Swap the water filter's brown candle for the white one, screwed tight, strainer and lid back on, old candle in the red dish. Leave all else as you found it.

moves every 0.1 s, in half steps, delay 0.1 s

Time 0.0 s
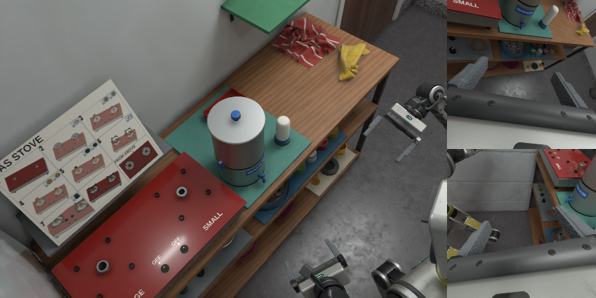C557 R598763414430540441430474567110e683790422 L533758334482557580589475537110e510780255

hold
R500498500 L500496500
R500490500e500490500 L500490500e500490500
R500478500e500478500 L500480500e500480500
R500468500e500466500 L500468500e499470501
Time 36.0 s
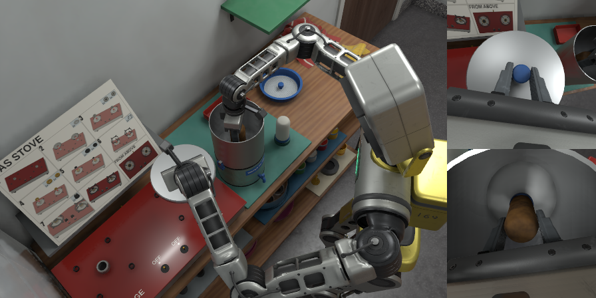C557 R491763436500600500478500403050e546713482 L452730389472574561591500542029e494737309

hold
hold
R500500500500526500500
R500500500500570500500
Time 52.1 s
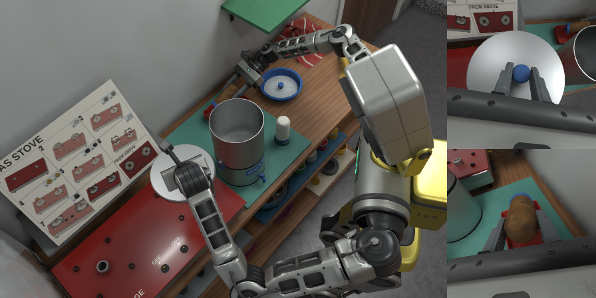C557 R482790501424542450444499583050e580733499 L452730389472575561591500542029e494737309

hold
hold
R501518499
R501536499500500500507
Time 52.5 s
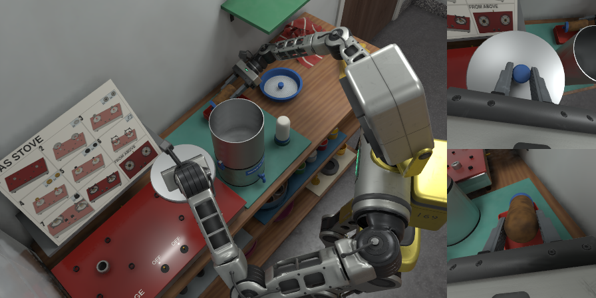C557 R481790501424541450445500584050e579734499 L452730389472574561591500542029e494737309

R503550500
R504548504
R510542505
R512534508
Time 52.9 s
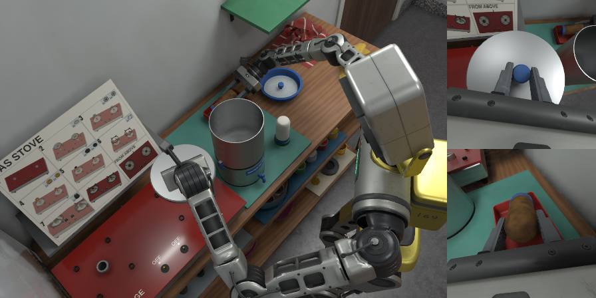C557 R481800501424541450445500583050e576740496 L452730389472574561591500542029e494737309

R514530509
R512526508
R507514505
R504506502
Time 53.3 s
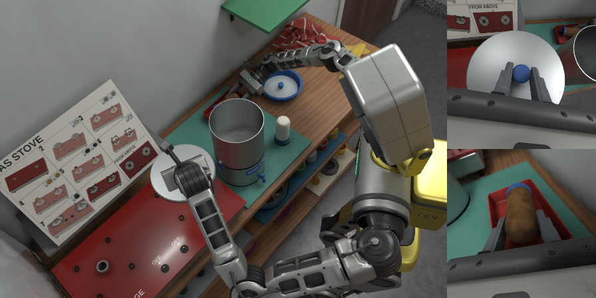C557 R484806503424541450445500584050e574744494 L452730389472574561591500542029e494737309

hold
hold
R500500500500500500510
hold
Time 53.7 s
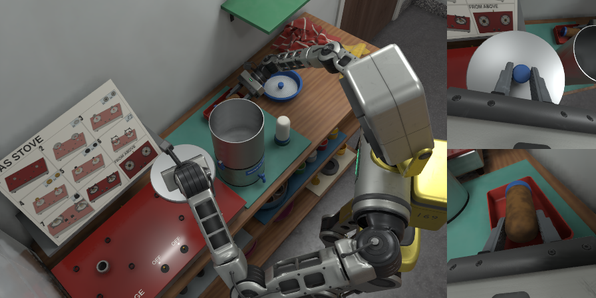C557 R484807503423540450445500584049e574745494 L452730389472574561591500542029e494737309

hold
hold
R500496500
R500478500
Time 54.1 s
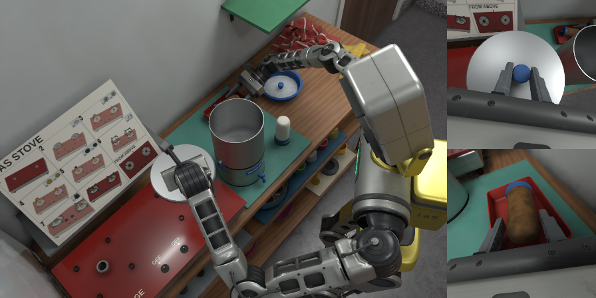C557 R484807503423540450445500584059e574745494 L452730389472574561591500542029e494737309

R504456499501500499500
R519436491509496497500
R538428479519492496503
R555434468527490494500
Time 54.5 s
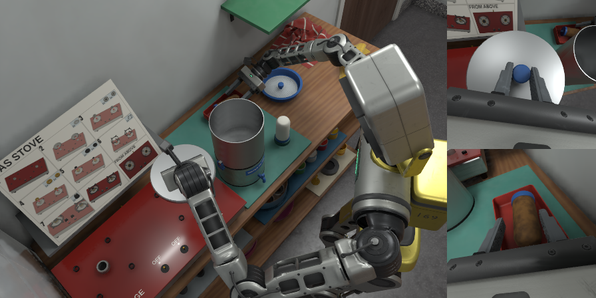C557 R485799502424542450444498583059e580738498 L452730389472574561591500542029e494737309

R567446460531488493504
R572454455533484491500
R572456455533482491500
R570458455533482491500
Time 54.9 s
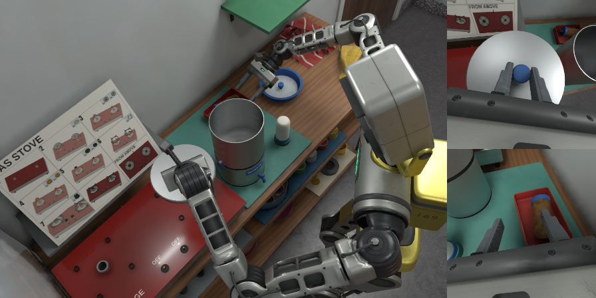C557 R499786495431557455437483576065e600725502 L452730389472574561591500542029e494737309

R567460457533480489504
R562464458532480487500
R557470461532478487500
R551476461530478486500
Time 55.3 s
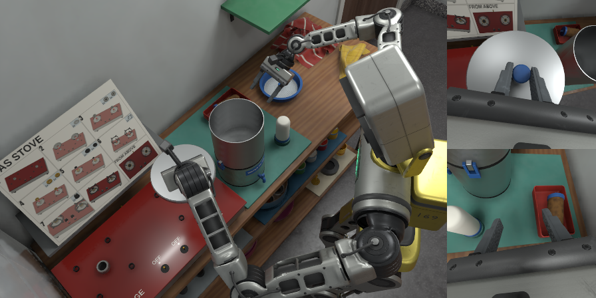C557 R513778486441571463427471562069e615720500 L452730389472574561591500542029e494737309

R544480462529478484503
R537486466529478484500
R532492467528478483500
R527496467525478483500
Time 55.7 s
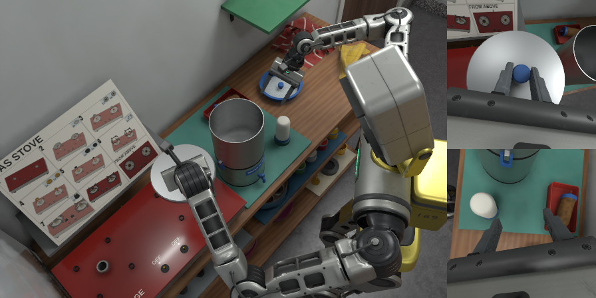C557 R523773478454584472415468542072e620719499 L452730389472574561591500542029e494737309

R521498467523476481504
R515504469523476478500
R511508471523476478500
R508510471521478478500
